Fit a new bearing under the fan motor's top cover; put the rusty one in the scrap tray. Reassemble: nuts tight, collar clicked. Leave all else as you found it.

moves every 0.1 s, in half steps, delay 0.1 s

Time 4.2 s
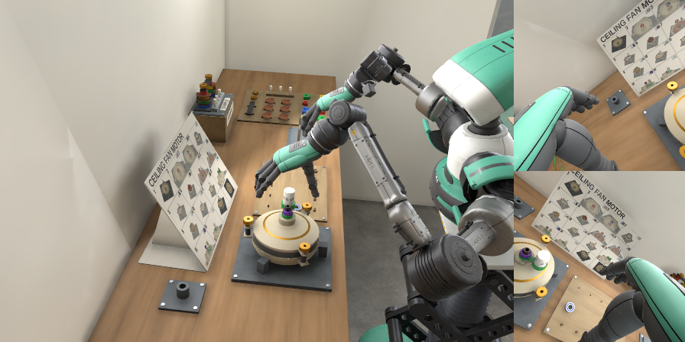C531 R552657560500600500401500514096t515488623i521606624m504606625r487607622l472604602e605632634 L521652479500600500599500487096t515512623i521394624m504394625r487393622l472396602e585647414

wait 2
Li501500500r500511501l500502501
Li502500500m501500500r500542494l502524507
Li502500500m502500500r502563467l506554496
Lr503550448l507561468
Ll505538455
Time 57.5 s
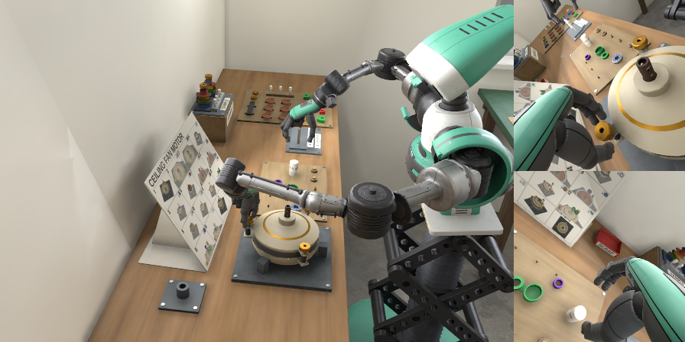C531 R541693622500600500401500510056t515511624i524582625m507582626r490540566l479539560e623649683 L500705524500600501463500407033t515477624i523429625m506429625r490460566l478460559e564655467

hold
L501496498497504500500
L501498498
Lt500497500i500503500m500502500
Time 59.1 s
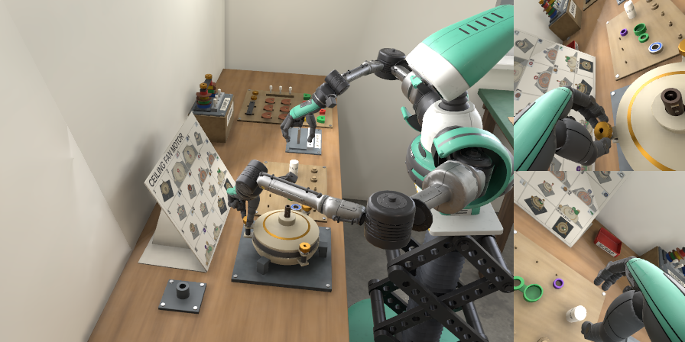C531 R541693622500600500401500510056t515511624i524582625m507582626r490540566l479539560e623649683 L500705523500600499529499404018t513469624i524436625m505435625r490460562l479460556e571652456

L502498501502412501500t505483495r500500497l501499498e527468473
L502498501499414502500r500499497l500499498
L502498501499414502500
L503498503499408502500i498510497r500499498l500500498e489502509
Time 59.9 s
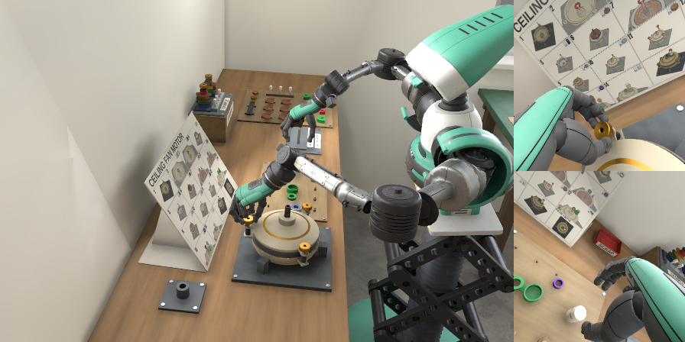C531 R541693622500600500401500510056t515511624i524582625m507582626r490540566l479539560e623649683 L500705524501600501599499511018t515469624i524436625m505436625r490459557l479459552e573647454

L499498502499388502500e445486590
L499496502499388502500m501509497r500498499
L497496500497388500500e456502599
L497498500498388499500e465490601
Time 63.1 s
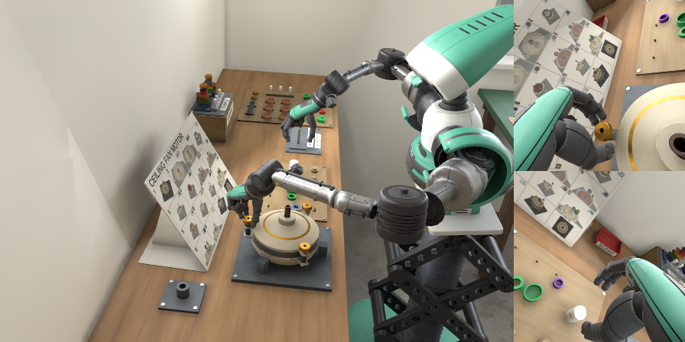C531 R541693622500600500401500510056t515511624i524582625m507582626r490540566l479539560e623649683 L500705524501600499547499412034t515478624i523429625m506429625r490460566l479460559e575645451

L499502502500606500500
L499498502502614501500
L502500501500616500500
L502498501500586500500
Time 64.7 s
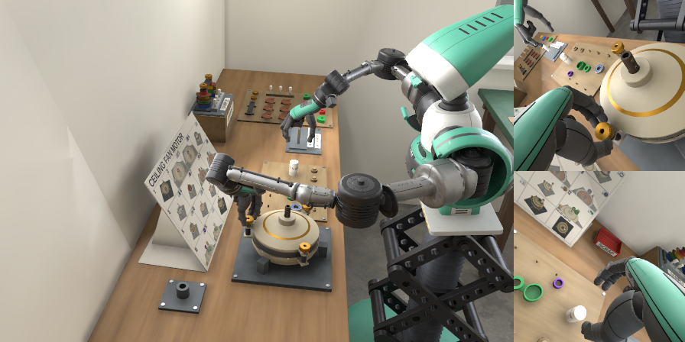C531 R541693622500600500401500510056t515511624i524582625m507582626r490540566l479539560e623649683 L500705524500600499447499415022t515472625i523435625m506435626r490460566l478461560e559655476

L501500498502444501500t501491498i500502499m500504498l501499499e528498435
L503500497502408501500t501484495i499505498m500507497r500500497l501500497
L504498498502392501500t502481494i498509497m499509496l501500497
L504498498502392501500i498510497r500500497l501500497e559482417
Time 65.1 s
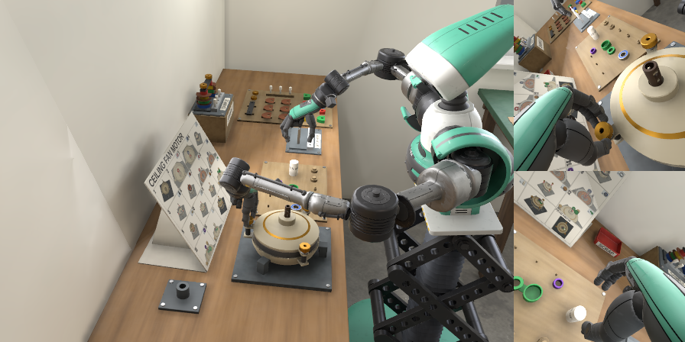C531 R541693622500600500401500510056t515511624i524582625m507582626r490540566l479539560e623649683 L499705524500600499492499400019t513470624i524435625m507436625r490460564l479461558e565655464

L504498501502400501500t504483495r500500497l501500497
L503498503502406501500t505484495m500509497r500500497
L502498501502410501500r500500497l500500498
L502498501502414501500t505483495r500500497l500500498
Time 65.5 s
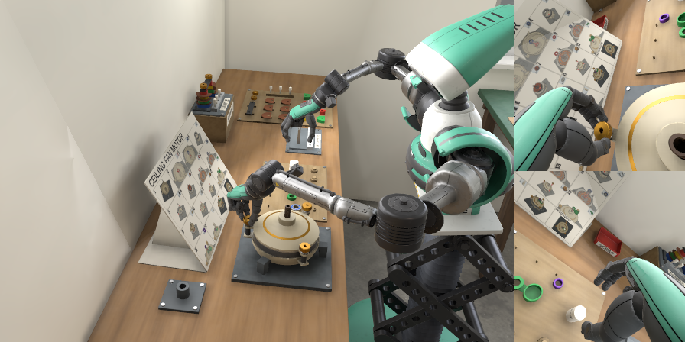C531 R541693622500600500401500510056t515511624i524582625m507582626r490540566l479539560e623649683 L500705524501600499561499420019t513470624i523435625m506436625r490461561l479461555e575651451

L503498503499414502500
L503496503499410502500r500499498l500499498
L502496501500404503500
L500496503500398503500e462492542
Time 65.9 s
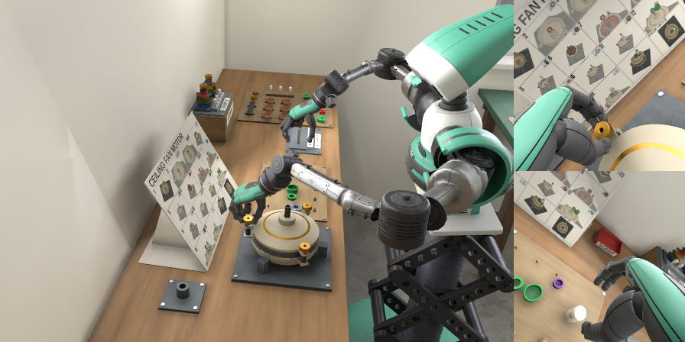C531 R541693622500600500401500510056t515511624i524582625m507582626r490540566l479539560e623649683 L500705524501600500596499473019t514470624i523435625m506436625r491460558l479460552e576648450

L500496503499394502500r499499499l500499499
L499496502500390500500e446490577
L499496502500388500500
L499496502499388502500t505483495r500498499l500499499
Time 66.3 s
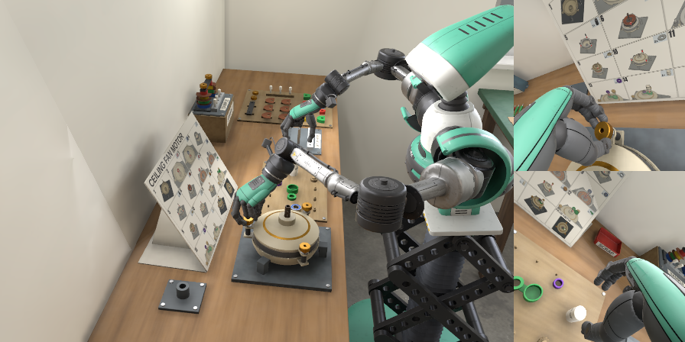C531 R541693622500600500401500510056t515511624i524582625m507582626r490540566l479539560e623649683 L500705524501600501587498550019t514470624i523435625m506437625r490459557l478459551e567646461

L497496503497388500500e457504595
L499498502497388500500e465478601
L499498502497388500500e476464600
L498496499498388499500e483464601
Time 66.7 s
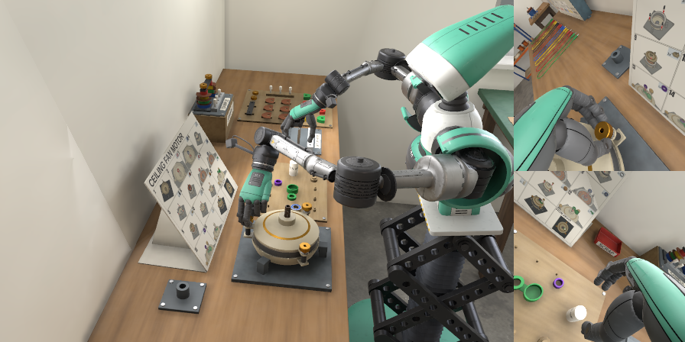C531 R541693622500600500401500510056t515511624i524582625m507582626r490540566l479539560e623649683 L500705524500600501522499597019t514470624i523435625m506437625r490457556l478458551e558646480

L498496499498390499500e491472597
L500496500497422500500e496486570
L500496500499466502500
hold
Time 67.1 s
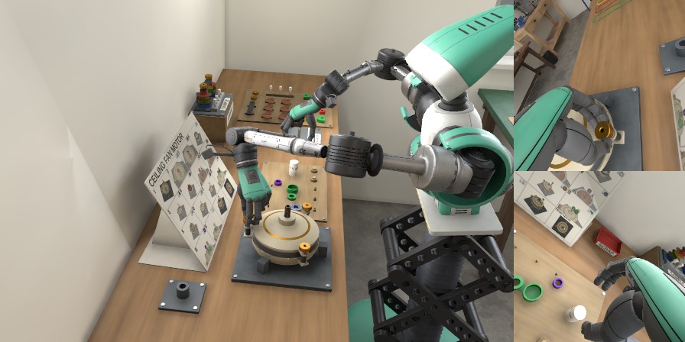C531 R541693622500600500401500510056t515511624i524582625m507582626r490540566l479539560e623649683 L500705524500600500459500591019t515470624i523435625m506437625r490457556l478458551e555640499

hold
L498496499500508500500t503484495i499509497m500507497
L498496499500520500500t501493498i500504499m500503499
L498496499500536500500t500501500i499500500m500499500
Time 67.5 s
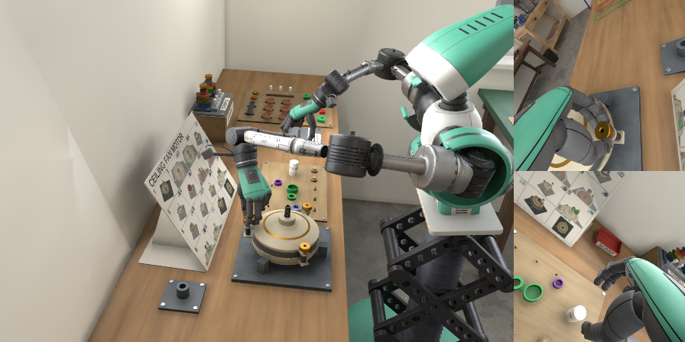C531 R541693622500600500401500510056t515511624i524582625m507582626r490540566l479539560e623649683 L500705524500600501462499592019t515470624i524435625m506437625r490457556l478458551e555640499

L500496497500554500500i500499500e506472471
L500498497500580500500t500501500i500498500m500498500
L501498498498602499500t500501500i500498500m500498500
L504500498498614499500t499503500i500496500m500496500e527464421
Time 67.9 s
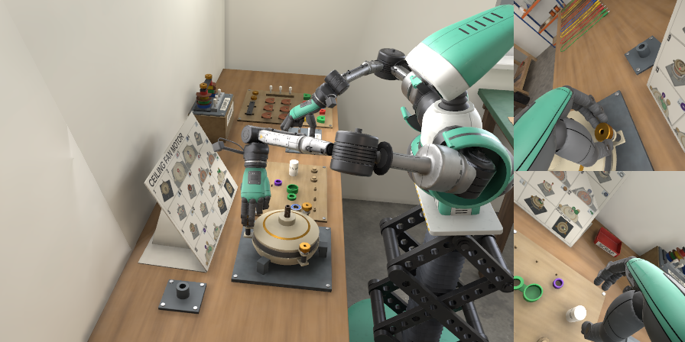C531 R541693622500600500401500510056t515511624i524582625m507582626r490540566l479539560e623649683 L500705524500600501509499600024t516473625i524433625m506435625r490457556l478458551e557635492

L504500498500616500500t499505500i500496500m500494500r500500503l500502504
L503498497501616498500r500501504l500501503e540482406
L501498498501614498500t500502500r500502507l501502505
L501500498500614500500r500501504e550504406
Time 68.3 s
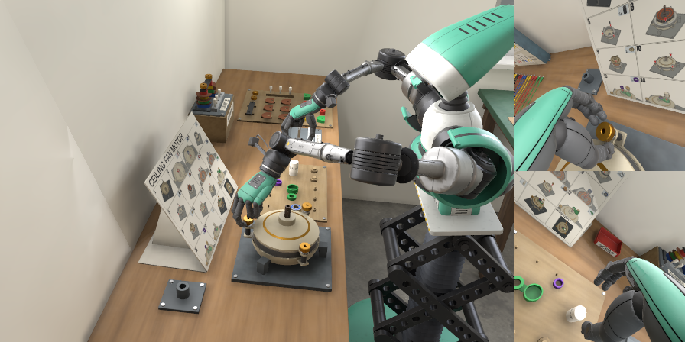C531 R541693622500600500401500510056t515511624i524582625m507582626r490540566l479539560e623649683 L500705524501600500582499558034t515478625i524429625m506429625r490458559l478460554e564629474

L500502500500614500500r500500504l500500502e549526411
L500500500500604500500r500500502l500500502
L500500497501594498500r500500502
L498498499501588498500r500500502l500500502
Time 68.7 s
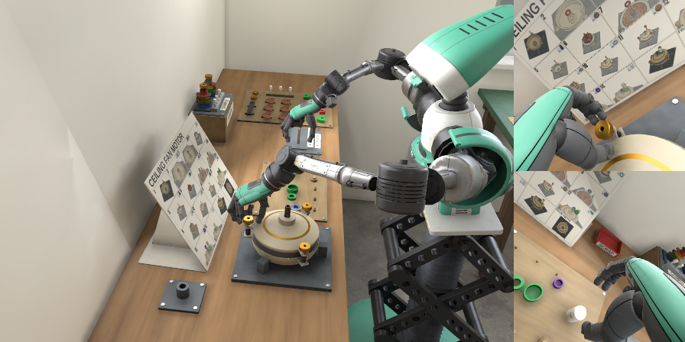C531 R541693622500600500401500510056t515511624i524582625m507582626r490540566l479539560e623649683 L500705524501600499598499481034t515478625i524429625m506429625r490459564l478460557e574633456

L496500499501582498500l500500502
L497500500503578500500r500501501
L497500500503578500500e495554493
L497500500501582498500e482574506
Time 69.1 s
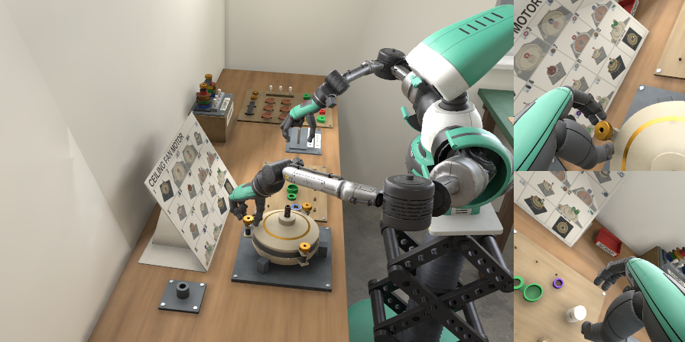C531 R541693622500600500401500510056t515511624i524582625m507582626r490540566l479539560e623649683 L500705524500600499570499428034t515478625i524429625m506429625r490460566l478461559e577638451

L498500499501584498500e471574522
L499500502501594498500l501500500
L499498502500606500500
L500500503500614500500
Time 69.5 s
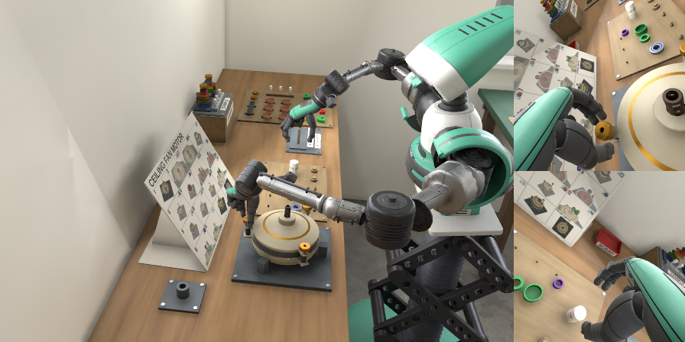C531 R541693622500600500401500510056t515511624i524582625m507582626r490540566l479539560e623650683 L499705523500600499511499401034t515478625i524429625m506429625r490460566l479461559e571652455

L502500501500616500500
L502498501500582500500e457496589
L500498500498536499500
hold
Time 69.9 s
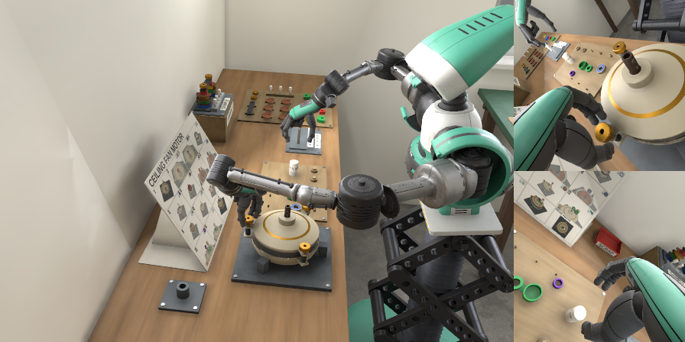C531 R541693622500600500401500510056t515511624i524582625m507582626r490540566l479539560e623649683 L500705524500600501446501416034t515478625i524429625m506429625r490460566l479461559e560655474

hold
L500498500499500502500
hold
Lt500495500i500503500m500504500
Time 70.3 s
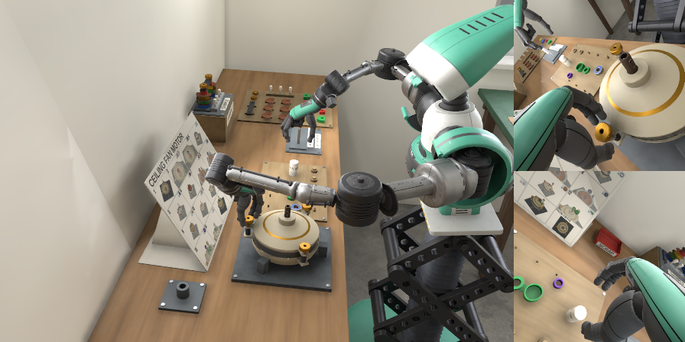C531 R541693622500600500401500510056t515511624i524582625m507582626r490540566l479539560e623649683 L500705524500600500445500417034t515478625i524429625m506429625r490460566l479461559e559654476

L500500500500498500500t500494500i500505500m500505500
Lm500505500
L500500500500498500500t500495500i500505500m500505500
L499500502500496500500t500495500i500505500m500505500
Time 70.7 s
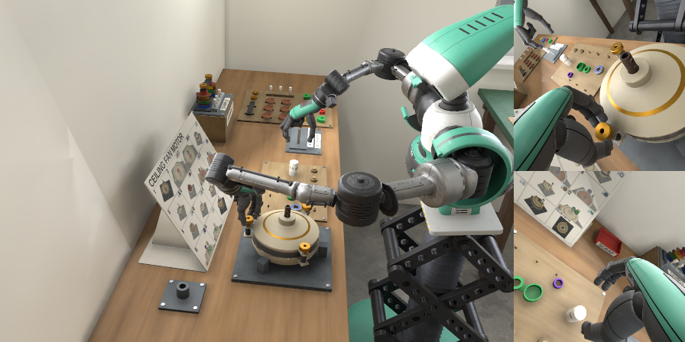C531 R541693622500600500401500510056t515511624i524582625m507582626r490540566l479539560e623649683 L500705524500600500445500416024t515473625i524433625m506434625r490460566l479461559e559654476

L499500502500494500500t500500499i500502500m500503500
L502500501500480500500t500494498i499502499m500502499
L501502498499440502500t501486496i499505498m500505497r500500497l500500498
L503500497499406502500t502480494i499508497m500507496e552494400
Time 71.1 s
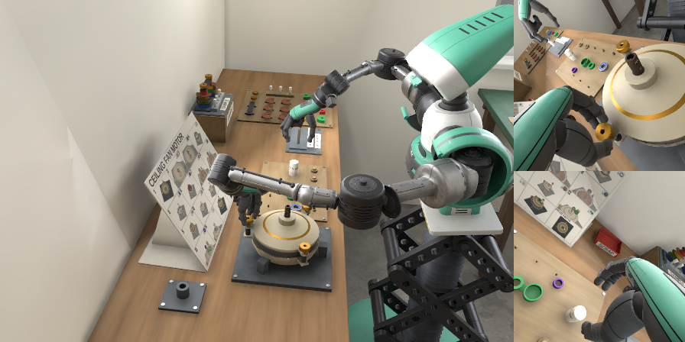C531 R541693622500600500401500510056t515511624i524582625m507582626r490540566l479539560e623649683 L499705524500600499457499410021t515472624i524435625m506437625r490460566l479461559e560654474

L504498498502392501500r500500497l501500497
L504498501502392501500i499509498m500507497r500500497
L506498502502400501500t505483495m500508497r500500497l501500498e547476441
L505498504502408501500r500500497l500500498
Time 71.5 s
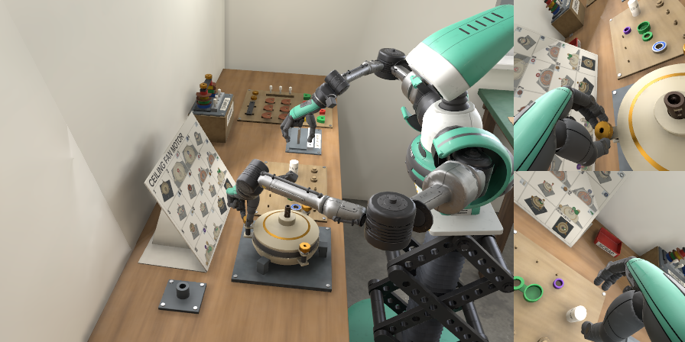C531 R541693622500600500401500510056t515511624i524582625m507582626r490540566l479539560e623649683 L499705524500600499532498405018t512470624i524436625m506437625r490460562l479461556e571653455

L503498503502412501500
L503498503500412503500t507483495r500500497l500500498
L503498503500412503500
L502498504500410500500r500499498l500499498
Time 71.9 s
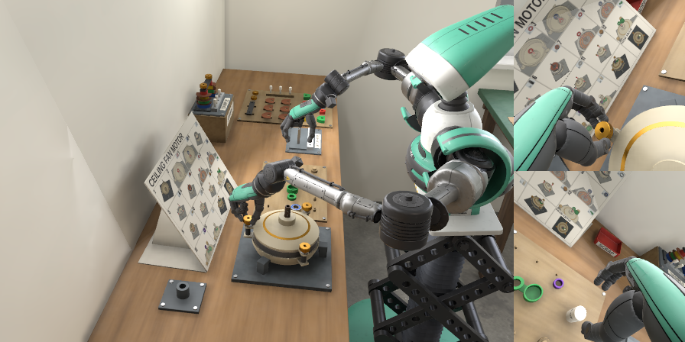C531 R541693622500600500401500510056t515511624i524582625m507582626r490540566l479539560e623649683 L500705524501600500583499445018t513470624i524436625m506437625r491460559l479460553e577647449

L502498504500406500500
L500496506499398502500
L500496506499392502500i498509497r499499499l500499499e449486567
L499496504499390502500
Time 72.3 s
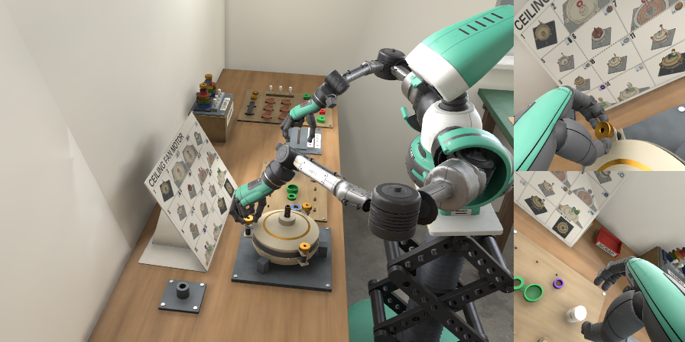C531 R541693622500600500401500510056t515511624i524582625m507582626r490540566l479539560e623649683 L500705524501600501599498513018t514470624i524436625m506437625r491459557l479459552e572646454

L499496504497390503500
L498496506499388502500t506482494r500498499e450504594
L496496505497388500500
L497496503497388500500e466490599
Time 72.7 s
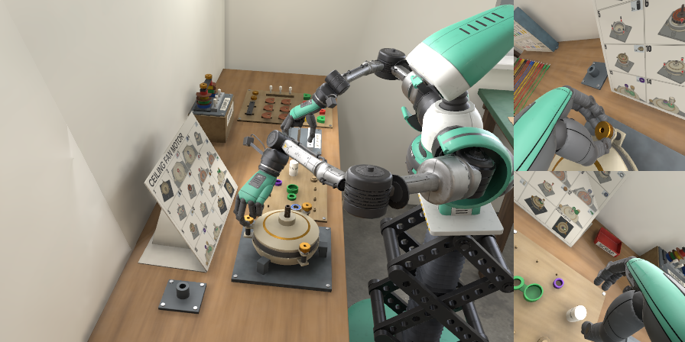C531 R541693622500600500401500510056t515511624i524582625m507582626r490540566l479539560e623649683 L500705524500600502558498582018t514470624i524435625m506437625r490458556l478459551e562645471

L497498503497388500500e478468601
L497498500497390500500e485464602
L497496500498392499500e493476596
L497496500500424500500e496488567
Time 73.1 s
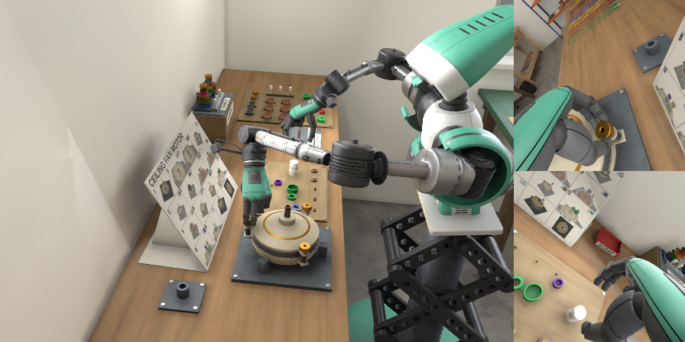C531 R541693622500600500401500510056t515511624i524582625m507582626r490540566l479539560e623649683 L500705525500600501480500598018t515470624i524435625m506437625r490457556l478459551e556641492

L497496500499468502500
Lt505484495i498511496m499507497
hold
Lt504486496i499509497m500506498
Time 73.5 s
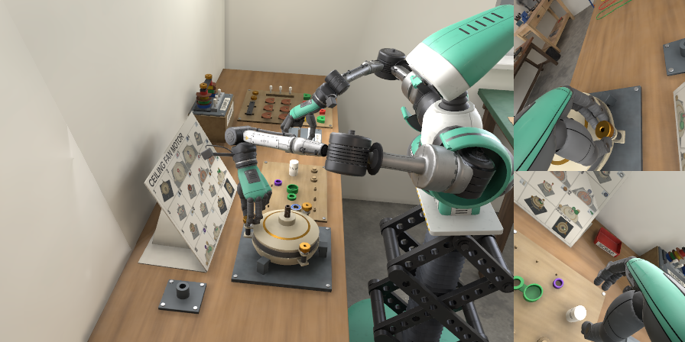C531 R541693622500600500401500510056t515511624i524582625m507582626r490540566l479539560e623649683 L500705525500600500457500591018t516469624i523435625m506437625r490457556l478459551e555640500

L498496499500508500500t501494498i500504499m500502499
L498496499500518500500t499500500i500500501m501500500
L497496497500534500500t499501500i500499500m500499500
L498496496500550500500t500502500i500499500m500498500
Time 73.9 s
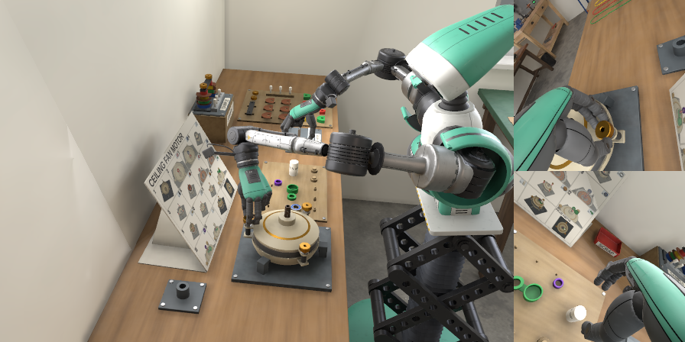C531 R541693622500600500401500510056t515511624i524582625m507582626r490540566l479539560e623649683 L500705525500600501466500594021t515471624i524433626m506436625r490457556l478459551e556639499

L500498497500574500500t500502500i500498500m500498500
L501498498500598500500t500504500i500496500m500495500e518460435
L503498497498610499500t500505500m501494500r500502503l500501504
L503498497498614499500t500505500r500502507l500501503e532468415
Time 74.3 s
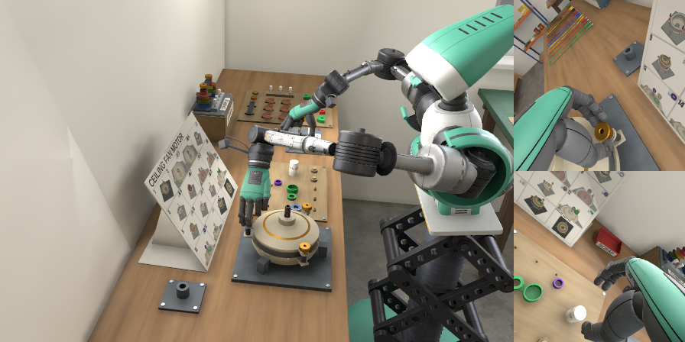C531 R541694622500600500401500510056t515511624i524582625m507582626r490540566l479539560e623649683 L500705524500600501527499596028t515475624i524430626m506432625r490457556l478459551e558633489

L503500500501614498500t500503500m500498500r500501504l500502506
L503500500501614498500t500501500r500500502e544488407
L503502497498614499500r500500502l501501504
L500500500501614498500
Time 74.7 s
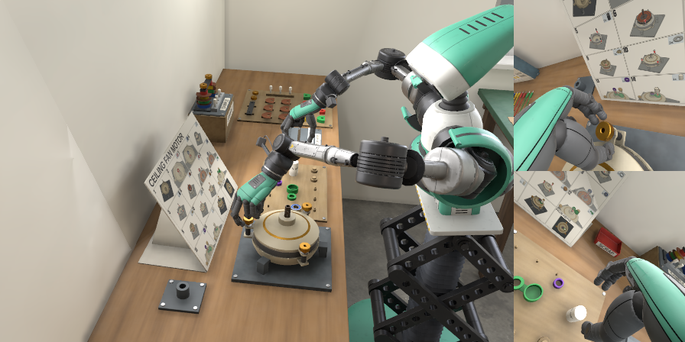C531 R541694622500600500401500510056t515511624i524582625m507582626r490540566l479539560e623649683 L500705524501600500590499543034t515478624i524429625m506428625r490459561l478461557e566628470

L498500499501606498500r500500502e544538419
L500500497501596498500r500500502l500500501
L500500497501588498500r500500502
L498500499501582498500
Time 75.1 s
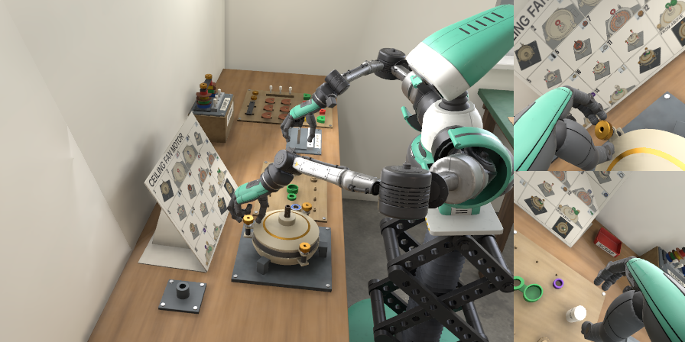C531 R541693622500600500401500510056t515511624i524582625m507582626r490540566l479539560e623649683 L500704524501600499595499468034t515478624i524429625m506428625r490459564l479461559e575634454

L494500500503578500500r500501501
L496500502503578500500e494550495
L497500500501582498500r500500501e482570506
L498500499501586498500e472574521
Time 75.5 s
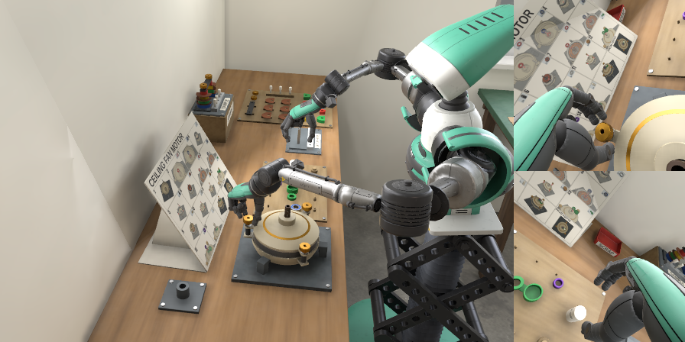C531 R541693622500600500401500510056t515511624i524582625m507582626r490540566l479539560e623649683 L500704524500600499561499421034t515478624i524429625m506428625r490460566l478461560e576641451

L500502500501596498500
L499500502500608500500
L499498502500614500500
L500500503500616500500
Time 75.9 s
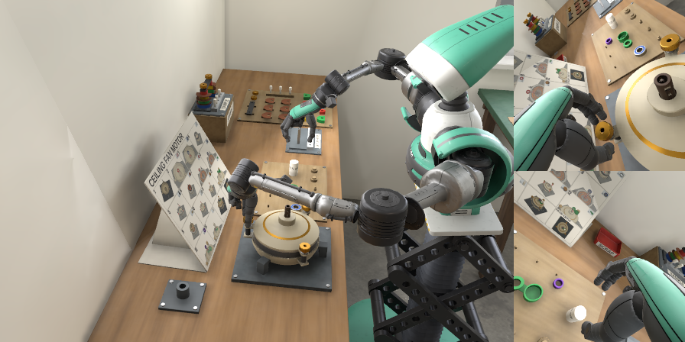C531 R541693622500600500401500510056t515511624i524582625m507582626r490540566l479539560e623649683 L499704524500600499491499400034t515478624i524429625m506428625r490460566l478461560e568653459

L503500503498586499500
L502498501498540499500
hold
hold
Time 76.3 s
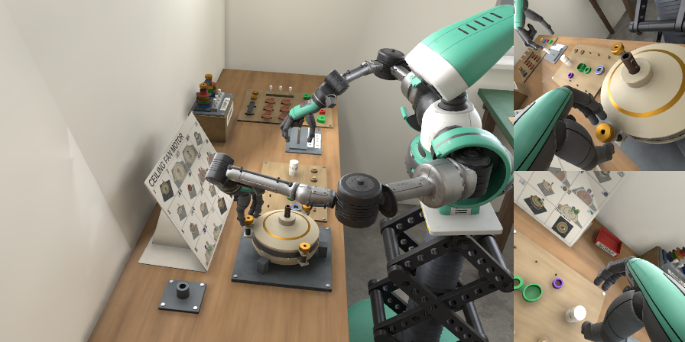C531 R541693622500600500401500510056t515511624i524582625m507582626r490540566l479539560e623649683 L500705524500600500445500417034t515478624i524429625m506428625r490460566l478461560e559655476

Li500501500
Lt500496500i500505500m500505500
hold
L500500500500498500500t500496500i500505500m500505500
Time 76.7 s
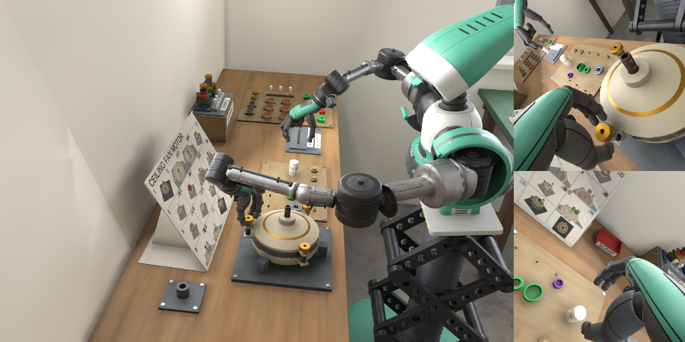C531 R541693622500600500401500510056t515511624i524582625m507582626r490540566l479539560e623649683 L500705524500600500445500417030t515476624i524432625m506431625r490460566l478461560e559655476

L501500498500496500500t500497500i500505500m500505500
L501500498500494500500t500497500i500505500m500505500
L500500500500484500500t500497500i500501500m500505500e507494482
L501500498499448502500i499502499m500501499
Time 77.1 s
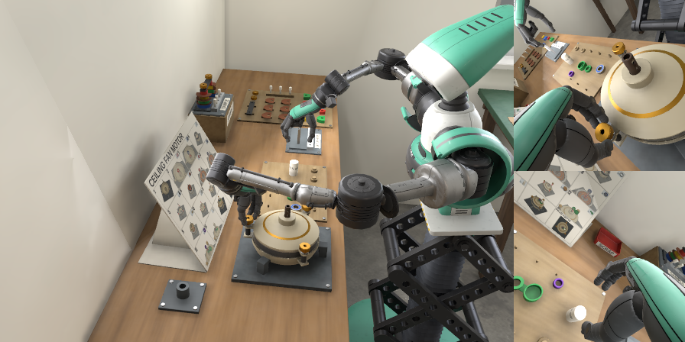C531 R541693622500600500401500510056t515511624i524582625m507582626r490540566l479539560e623649683 L500705524500600500448500414022t515473624i524436626m506436626r490460566l478461560e559655475

L503500497499412502500t501490498i499506498m500503498r500500498l500499498
L503500497502394501500t502483495i498510497m500506497r500500497l501500497e560490401
L503498500502390501500t503483495m500508497l501499497
L503498500502398501500t504483495i498511497m500509497r500500497l501499497
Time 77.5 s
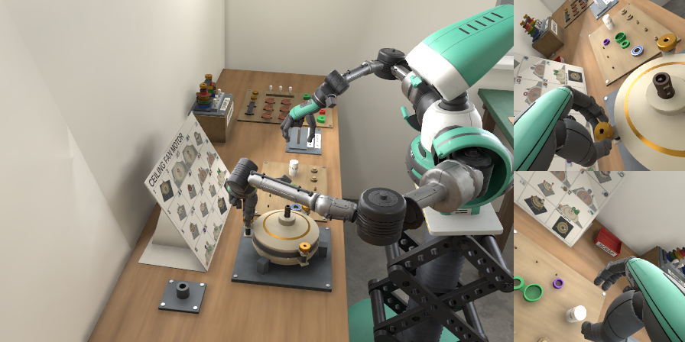C531 R541693622500600500401500510056t515511624i524582625m507582626r490540566l479539560e623649683 L500705524500600498510498400019t514471624i524436625m506436625r490460564l479461557e568653460

L503498500502406501500r500500497
L503498500502410501500r500500497l500500498e526472472
L504498501500412503500r500500497l500500498
L504498501500414503500
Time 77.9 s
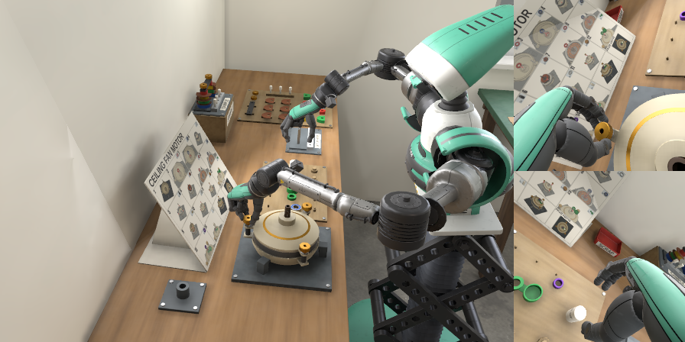C531 R541694622500600500401500510056t515511624i524582625m507582626r490540566l479539560e623649683 L500705524501600499571499430019t514471624i523437626m507437625r490460560l479460555e576648450

L503498503500410500500t505483495r500499497l500499498
L502498501500406500500
L502498501499400502500
L500498503499394502500r499499499l500499498
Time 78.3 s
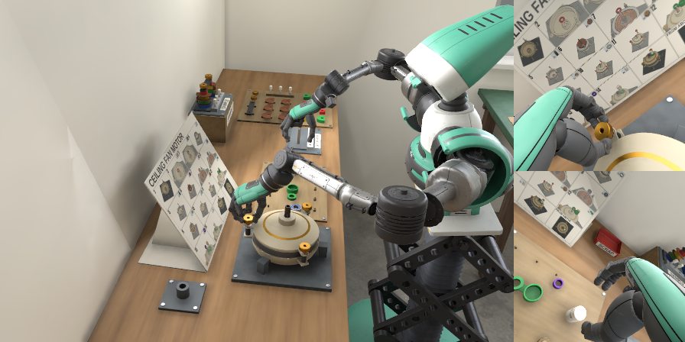C531 R541693622500600500401500510056t515511624i524582625m507582626r490540566l479539560e623650683 L500705524501600501599499490019t515471624i524436626m507437625r490459557l479459552e575646452

L500496503499390502500e446490577
L500496503499388502500
L500496503499388502500m499509496r500499499
L500496503499388502500e456508596
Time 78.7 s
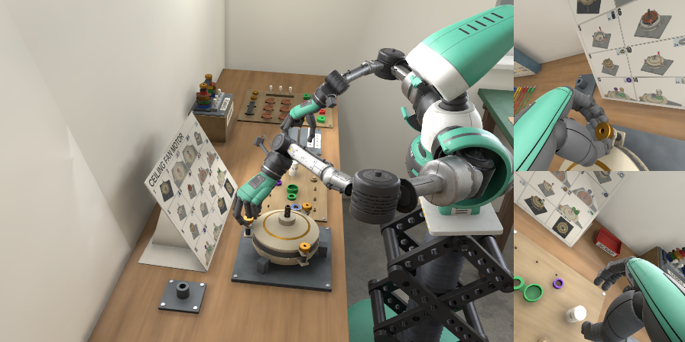C531 R541693622500600500401500510056t515511624i524582625m507582626r490540566l479539560e623649683 L500705524500600501576499565019t515471624i524437626m507437625r490458557l478458551e564645465

L500498503498388499500e465494598
L500498503498388499500e475476599
L500498503498390499500e483464601
L502498501498390499500e490470599
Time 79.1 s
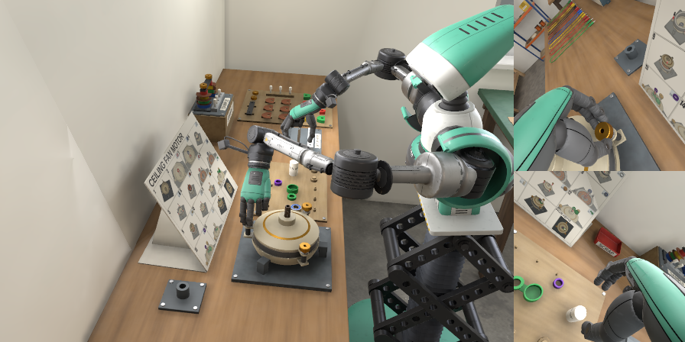C531 R541693622500600500401500510056t515511624i524582625m507582626r490540566l479539560e623649683 L500705524500600501504499600019t515471624i523437626m506438625r490457556l478458550e557644485

L502496501499418502500e495484571
L499496502499462502500
hold
hold
